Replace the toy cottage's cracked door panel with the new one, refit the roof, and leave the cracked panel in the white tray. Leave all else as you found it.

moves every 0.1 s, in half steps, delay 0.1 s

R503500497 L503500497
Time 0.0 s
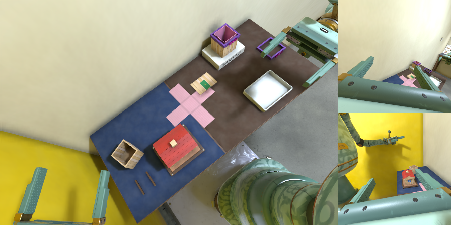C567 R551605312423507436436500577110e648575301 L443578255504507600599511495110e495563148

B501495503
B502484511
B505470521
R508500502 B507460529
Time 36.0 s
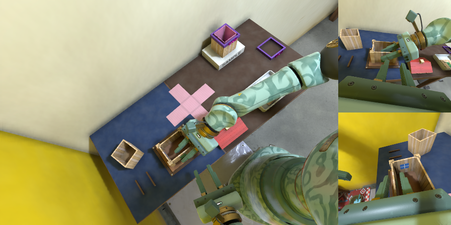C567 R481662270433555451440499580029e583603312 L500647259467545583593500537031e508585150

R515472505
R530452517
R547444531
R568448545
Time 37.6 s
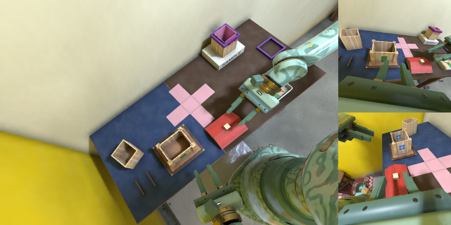C567 R529656299434558451440500580046e628598350 L500647259467545583593500537031e508585150

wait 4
R500502492
hold
hold
hold
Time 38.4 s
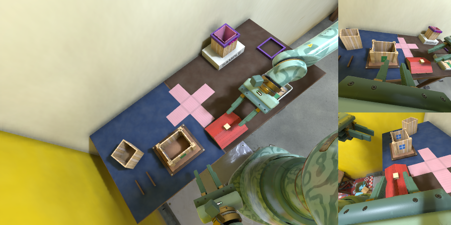C567 R529656299435558451440500580046e628599349 L500647259467545583593500537031e508585150

R495512488
R487528481
R479542473500502500500e462512480
R475546472e459514477
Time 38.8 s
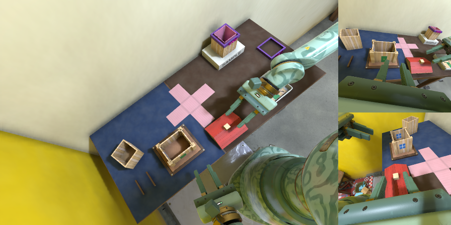C567 R527659297435558451440500580046e626600348 L500647259467546583593500537031e508585150

R478534477e466512482
R487518481500500500500e476508489
R495504490
R500500492
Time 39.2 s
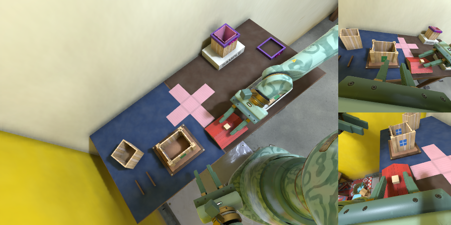C567 R522667294434557451441500580046e620603344 L500647259467546583593500537031e508585150

hold
R502498492500500500460
R502498494500500500460
R502498494500500500462
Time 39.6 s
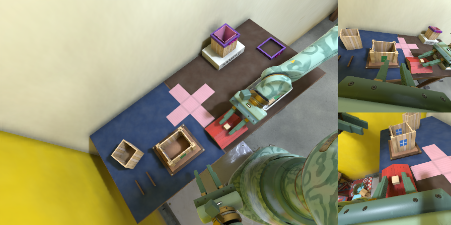C567 R522667294434557451441500580017e620603344 L500647259467546583593500537031e508585150

hold
hold
hold
R502488492
R500474494
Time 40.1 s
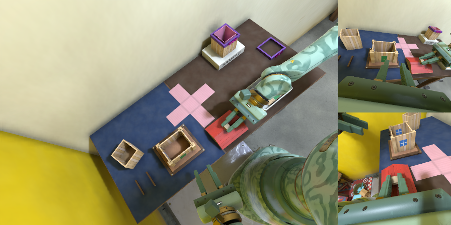C567 R522667294434557451441500580017e620603344 L500647259467545583593500537031e508585150

R490448491
R477424485
R463410479502500501500
R450410473
